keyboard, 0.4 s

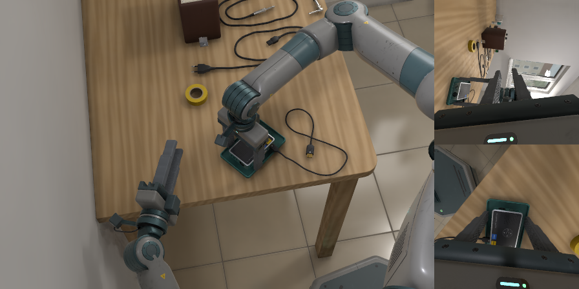R -10 1395 734, 0 100 0, -71 0 70, 90. L -171 1214 654, 21 2 98, -25 -97 8, 28. Camera 1419, -5 88 48, 100 6 0

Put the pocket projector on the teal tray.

R> r14
